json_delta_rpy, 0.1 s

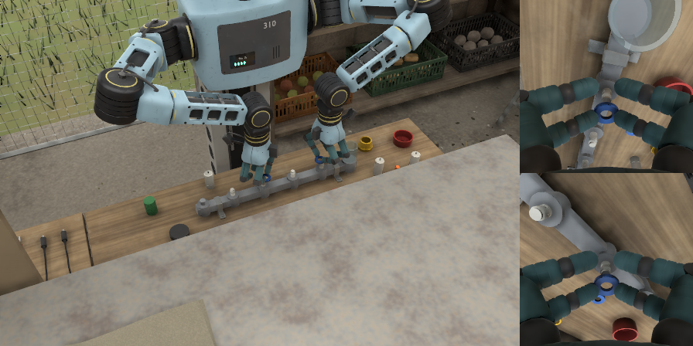R 337 -85 863, 0 0 -100, -74 67 0, 12, tips 19 -14 109, 19 14 109, -19 15 110, -19 -15 110. L 341 106 866, 0 0 -100, 97 24 0, 12, tips 19 14 109, 19 -14 109, -19 -15 110, -19 15 110. Base. Camera 1195 -385 1783, -67 24 -70, 36 93 -3

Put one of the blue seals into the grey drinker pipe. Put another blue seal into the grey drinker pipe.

{"right": {"position": {"x": -0.6, "y": -0.9, "z": -1.2}}, "left": {"position": {"x": 0.0, "y": 0.8, "z": -1.7}, "middle": {"middle_x": 0.0, "middle_y": 0.0, "middle_z": -1.0}}}
